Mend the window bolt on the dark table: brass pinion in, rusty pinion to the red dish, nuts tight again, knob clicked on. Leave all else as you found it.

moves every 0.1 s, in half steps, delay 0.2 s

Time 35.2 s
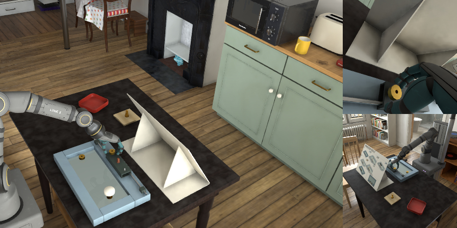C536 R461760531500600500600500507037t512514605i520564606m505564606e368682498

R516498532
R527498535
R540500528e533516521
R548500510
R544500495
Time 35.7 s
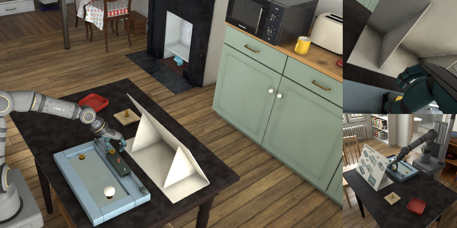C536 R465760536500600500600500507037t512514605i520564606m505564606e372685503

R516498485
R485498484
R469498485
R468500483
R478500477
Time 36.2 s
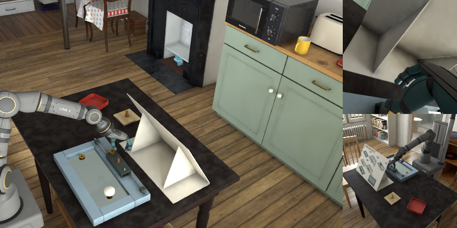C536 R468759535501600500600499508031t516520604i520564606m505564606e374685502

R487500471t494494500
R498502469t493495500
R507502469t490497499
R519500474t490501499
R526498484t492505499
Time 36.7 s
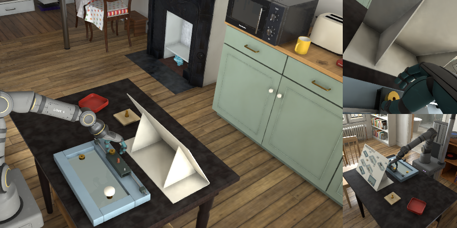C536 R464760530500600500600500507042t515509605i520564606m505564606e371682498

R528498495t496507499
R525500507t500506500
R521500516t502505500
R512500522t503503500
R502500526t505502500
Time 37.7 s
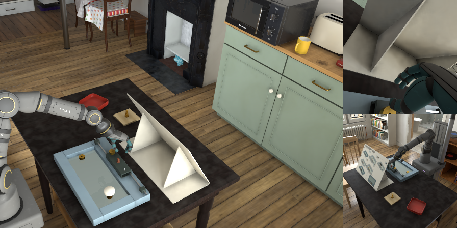C536 R469759534500600500600500508027t513524603i520564606m505564606e374685502

R477502481t500487501
R484502474t497488501
R482502478t495491500
R476502486t493495500
R479502495t495501500
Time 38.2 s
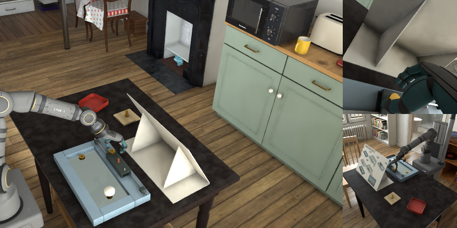C536 R464759531500600500600500507041t517510605i520564606m505564606e370683499

Rt498505500
Rt499506500
R500498500
hold
hold
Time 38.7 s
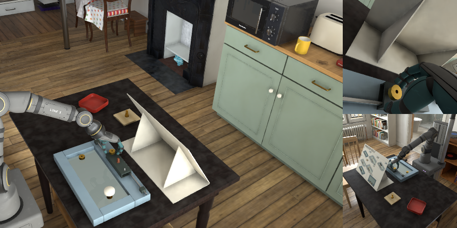C536 R461760531500600500600500507037t513514605i520564606m505564606e368682498

Rt500503500i500497500m501497500
Rt500505500i500494500m501495500
Rt500506500m500495500
Rt500505500i500494500m500494500
Rt500505500i500494500m500494500
Rt500506500i500494500m500494500
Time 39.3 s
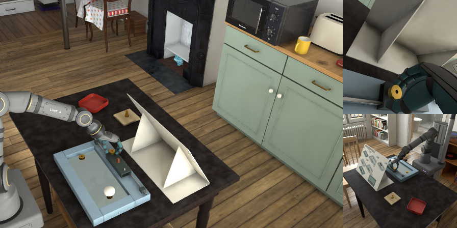C536 R461759531500600500600500507025t513520605i520557606m505558606e368682498

Rt500505500i500498500m500499500
Rt500502499i499497499m500498499
Rt500506498i499496499m500496498
Rt501510497i499493498m500494497
R501500499500496500500t501511497m499493498
R501500499500476500500
R501502499500452500500
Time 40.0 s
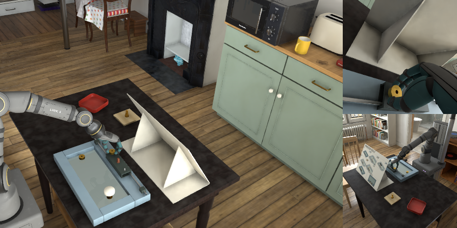C536 R461760531500600500600500508018t513523605i520554606m506555605e368682498

R500502497501434501500
R500500497500430500500m500495498
R500498497500428500500e540490449
R500500497500428500500
R501500499500428500500e527504500
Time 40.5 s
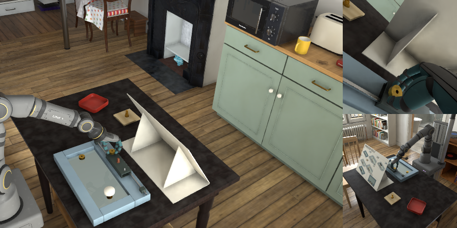C536 R461760531500600500588500547018t514523604i521554606m505554605e378677483

R501496499500432500500t498510497
R500480500500454500500e509506516
R497464500e490500504
R476458495503504500500e467488479
R454468488500520500500t500508498
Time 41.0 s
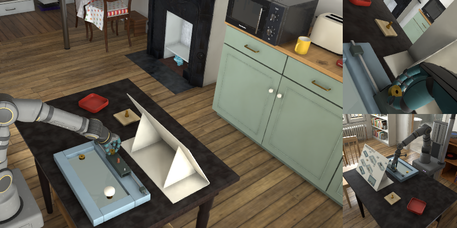C536 R461758531500600499557500582018t514524604i521554606m505555606e381678484

R435490486499528501500t501504499i499497499m500497499
R434504488500530503500
R435510489501530501500t500496503i501499502m501499502
R432518489500532500500t500496503i501500502m501499502
R425532487501534499500t500498502i501498501m500498501e477502445
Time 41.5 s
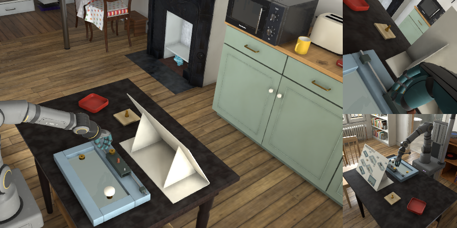C536 R449754529500600500569501572001t513534602i519547604m505548603e374674465

R438546489500528500500t500503501i500494500m500495500e481502477
R465536494500516500500t500504500m500495500e492500494
Rt500505500m500496500
Rt500502499i499497499m500499499
Rt500506498i499496499m500497499
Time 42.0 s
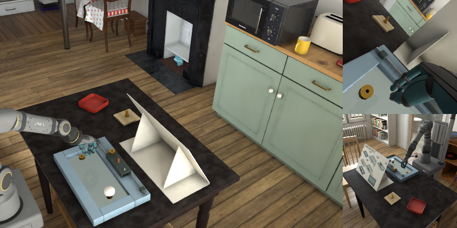C536 R436761527500600500582500557000t513533605i520543606m506544605e371674459

R500496500t501509497i499496498m500496498
R503476500t501503499i500501500m500501500
R506452500500502500500t500490501i502512502m500512501e506506462
R532446505500520500500t500481501i500522501m500519501e513502488
R565460511500540500500t500481500i501520500m500519500e517496539
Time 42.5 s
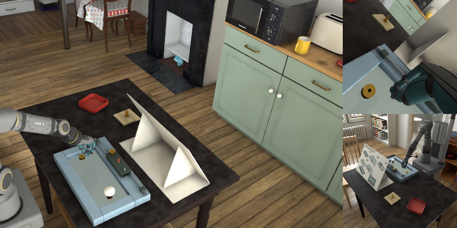C536 R436759527500600500582500557000t512535604i520541605m506543605e371675456

R593480518500556500500i500515499e513494597
R603492519500562500500i500507499e501502636
R596496518500556500500t500498500
R580496516500546497500
R552498509500530497500
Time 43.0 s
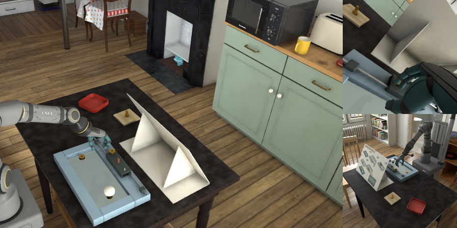C536 R452752529499600500597501524035t512515604i521563606m506564605e373675477

hold
hold
hold
hold
R501516499
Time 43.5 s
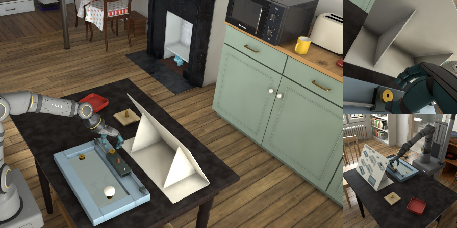C536 R461752531500600500600500507036t512515605i520563606m506564605e373678487

R501530499
R501540499
R501538499
R501526499
R500512500501500501500
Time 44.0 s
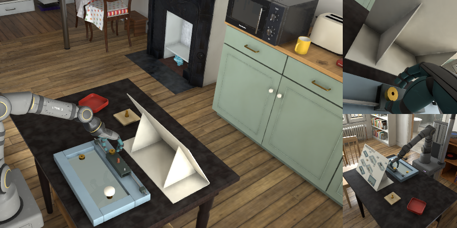C536 R461758531500600500600500507036t512515605i520563606m506564605e373679490

hold
hold
R501500499
Rt500504500i500495500m500498501
Rt500506500i500493500m500495501
Rt500506500i500493500m500495500
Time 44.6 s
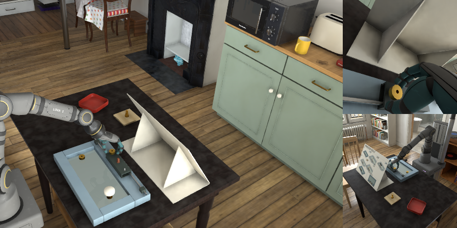C536 R461760531500600500600500508035t512516605i520562606m506564605e373679491

Rt500505500i500493500m500494500
Rt500505500i500493500m500494500
Rt500504500i500497500m500494500
Rt500499500i499499499m500494500
Rt500503499i499495498m500498499
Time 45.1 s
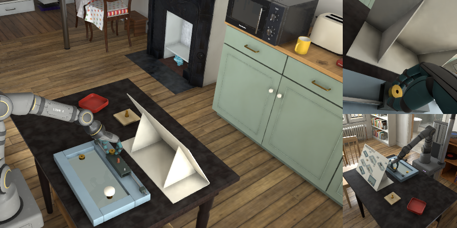C536 R461760531500600500600500507020t513522605i521555606m506555606e373679491

Rt501507498i499492498m499497498
Rt501512497i499491498m499495497
R500500500500496500500
R500500500500474500500
R500500500500452500500m500495498
R499500499500434500500e524488456
R500500497500430500500
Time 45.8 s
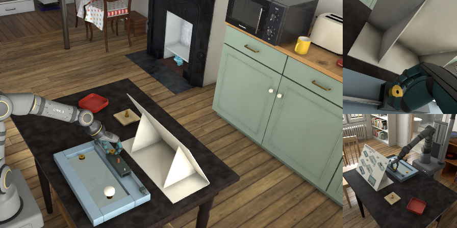C536 R461760531500600500599500517018t513523604i521553606m505555605e375678487

R500500497500430500500e525496471
R500498497500430500500
R501500499500428500500
R501500499501428501500e523510516
R501500499501428501500e526516534
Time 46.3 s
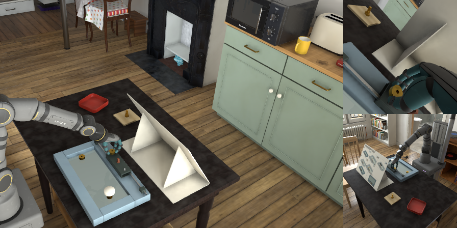C536 R461760531500600499575501566018t513524604i521553606m505555605e381677481

R501500499503428500500e527520543
R501500499503428500500e532526549
R501500499500428500500e535534555
R501500499500428500500e537542561
R501500499500428500500e540548561
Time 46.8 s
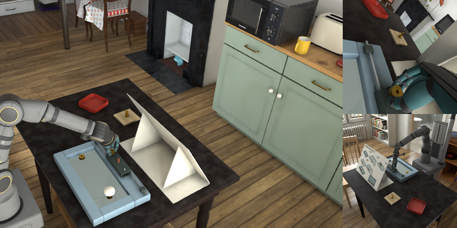C536 R461760531500600500528500596018t513524604i521553606m505555605e388682490

R501500499500430500500t499510497e542554560
R501496499499434501500e539556554
R501480499499454501500e524542541
R499464499499482501500e500520527
R480458496500522500500e456484511
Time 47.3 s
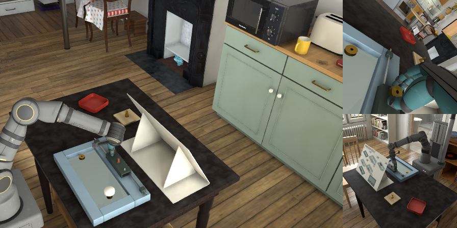C536 R461759531500600500474500597018t513523604i521553606m505555605e396693503

R462466494500556500500i498491497e412456494
R445486491500582500500t501504499m500498499e381440474
R437498488500594500500t500493503i501503502m500502502e368442461
R435506486500596500500t500496503i501501502m500499502e366456455
R435512486500594500500t500498502i501499501e364486477
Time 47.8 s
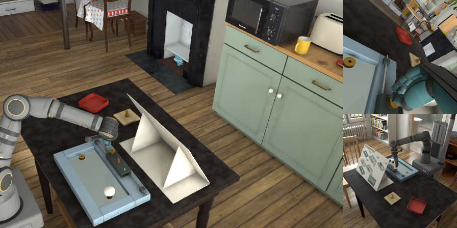C536 R454753530501600500506500600001t513533602i519544603m505550603e377685501

R437518488499592501500t500503500i500495500m500496500e357524513
R437524491500590500500t500505500i500495500m500495500e351562543
R458518496500564500500m500495500e394558536
Rt500504500m500495500e448534518
R499504499t500504500m500496500
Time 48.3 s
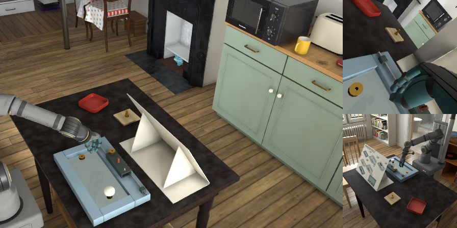C536 R439757527500600500572500569000t513532604i521543606m505547605e346690503

Rt500502499i499498499m500499499
Rt501506498i499496499m500497499
Rt501509497i498495498m500496498
R506492500500504500500t501506498i499498499m500498499
R520472504500514500500t500497500i501505501m500505500
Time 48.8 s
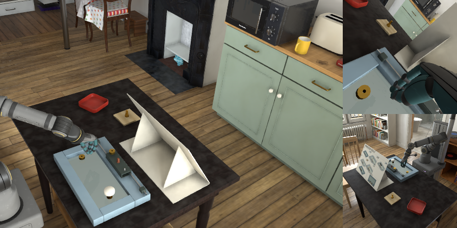C536 R438758527499600500577500564000t513535604i520541605m505543605e344691503

R542458507500532500500t500486501i501516501m501516501
R577464513500558500500t500480501i501518501m500517500e527548565
R601482518500576500500i500517499m500516500e548570590
R605496520500578500500t500490500i499510499e562580590
R586502516501566499500
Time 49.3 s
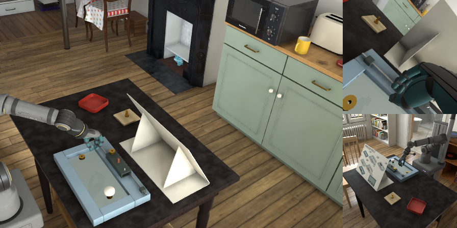C536 R447752528499600500590501543022t513522605i521556606m506557605e349698514

R551504508500540497500
R521502502i500501500
hold
hold
hold
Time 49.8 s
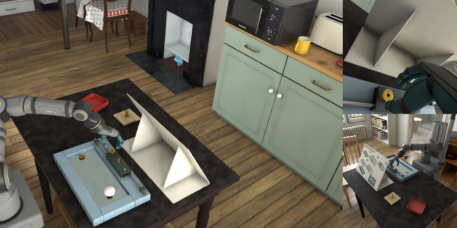C536 R461752531500600500600500507035t512515605i520563605m506564605e357708523

R501514499
R501528499
R501540499
R501538499
R501524499
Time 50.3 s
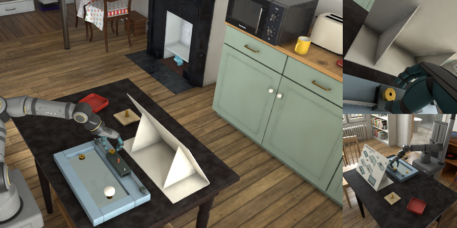C536 R461756531500600500600500508035t512515605i520563605m506564605e357708523

hold
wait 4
R503500500
hold
hold
hold
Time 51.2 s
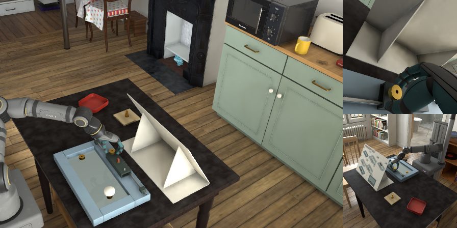C536 R461760531500600500600500508035t512515605i520563605m506564605e357709523

Rt500504500i500497500m500497500
Rt500506500i500495500m500495500
Rt500506500
Rt500505500i500495500m500495500
Rt500505500i500495500m500495500
Rt500505500i500495500m500495500
Rt500500499i500495500m500495500
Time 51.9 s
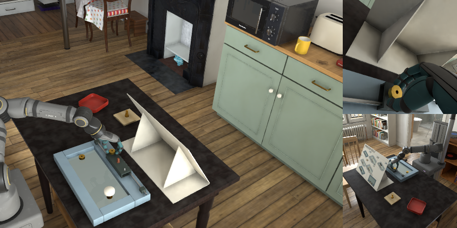C536 R461760531500600500600500508023t513522605i520557605m506558605e357709523

Rt500503499i500499500m500499500
Rt501508498i499498499m500497499
Rt501513497i499496499m500496498
R501500499501496501500t501513497m499495498
R501498499501476501500i499495499m499494498
R501498499500452500500i499495498e520444468
R501500499500434500500
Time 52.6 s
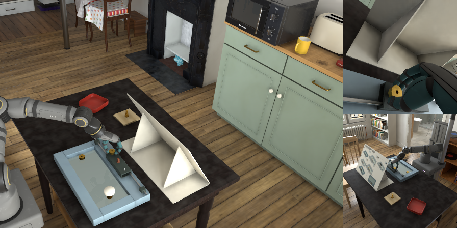C536 R461760531500600500600500509019t513524605i520555606m505555605e357707522

R503500497500430500500
R503500497500430500500t499508498i500497500m501497499e553436448
R501498499500430500500t498509498
R501498499500428500500t498510497i499496499m500496498
R501500499501428501500t498511497i499495498m500495498
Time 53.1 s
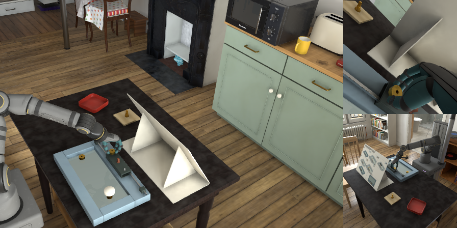C536 R461760531500600500582500557018t514524605i520555605m505555605e367692511

R501500499501428501500t498510497i499496498
R503500500500428500500t498511497
R503500500500428500500
R501500499500430500500
R501500499501430501500t499512497
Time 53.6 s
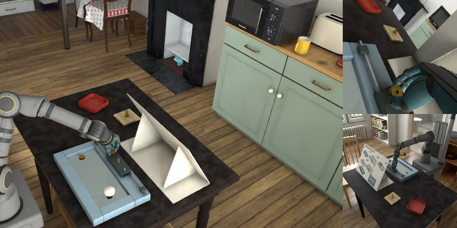C536 R461759531500600500538500592018t513524605i520554605m506555605e381688505

R501500499501430501500
R501500499500428500500
R501498499499432501500e552540515
R501484499499454501500e532534517
R499468499499484501500e507514510
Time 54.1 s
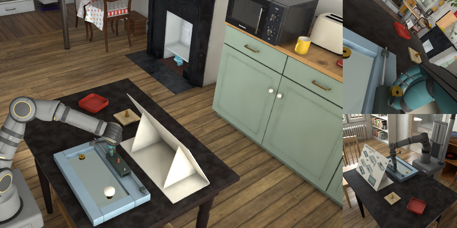C536 R461759531501600501483500599018t513524605i520554605m506555605e394694505

R480462496500524500500
R461470493500556500500t500508498i500497500m500495498
R442488491500582500500
R435502486501596501500t500510497i499496499m499494497e362448475
R431510485500602503500t500511497m499493498e349474484
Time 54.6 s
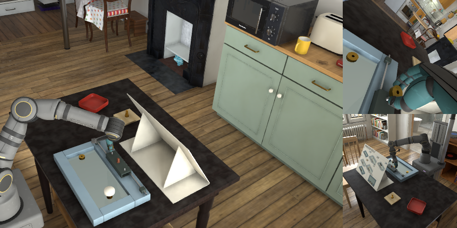C536 R457753530501600500491500600018t512524605i520555605m506556605e382689505

R430512486500604503500e342504500
R430520489499602501500t501511497e338542519
R432530489499598499500e342576532
R452550493499572499500e390572528
R475566496499538499500e453542519
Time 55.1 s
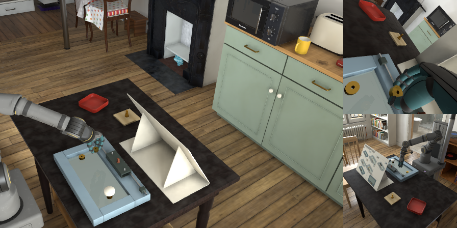C536 R441757527499600500566500575018t512524604i520554605m505556605e347692506

R494570497500512500500e500510511
R501558499t500510497
R501536499500500500500t500511497
R500516500t500509498m500494498
R500504500t500507498i500497500m500495498
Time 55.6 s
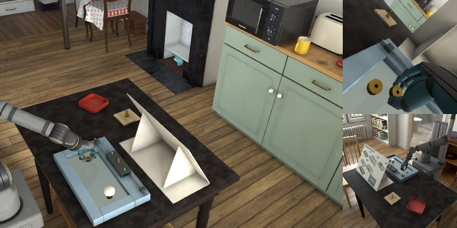C536 R436770527500600500583500556018t512524604i520554605m505556606e343696509

hold
Rt500508498
Rt500507498i500498499m500496498
Rt500503499i500499499m500498499
Rt500499500i500501500m500501500
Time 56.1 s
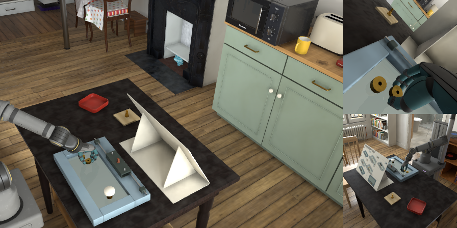C536 R436771527500600500583500556018t512524604i520554606m505556605e343696509

R503500500500498500500t500499500i500501500
R503498500t500498500i500502500m500502500
R501480499t500498500i500503500m500503500
R501456499t500496500i500506500m500505500
R500436500t500491500i500510500m500509500e478506494
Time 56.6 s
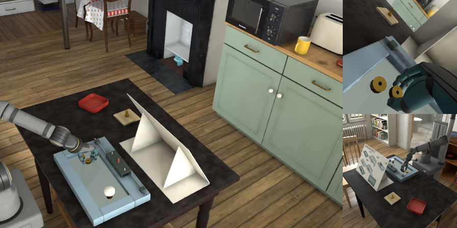C536 R436771527500600500582500557022t512521604i520556605m505557605e343696509

R503428500t501486500i500514500m500513500e480510496
R523432495500502500500t501485500i500515500m500514500
R551446488
R581464482
R598480480e599468512
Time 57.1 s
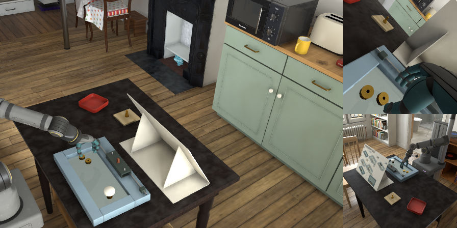C536 R438757526500600500582500557053t513507605i520573605m505573605e342696508

R606490478e607474510
R607494477e607484507
R597494478e598492502
R581494482
R553496489
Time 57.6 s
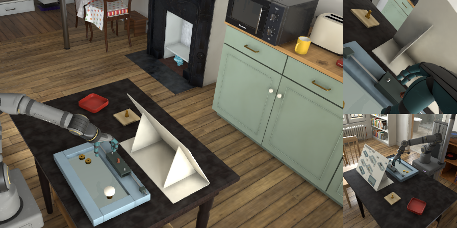C536 R460753521500600500583500556060t513503604i520576605m505576605e366691510

hold
hold
hold
R500528500
R500554500
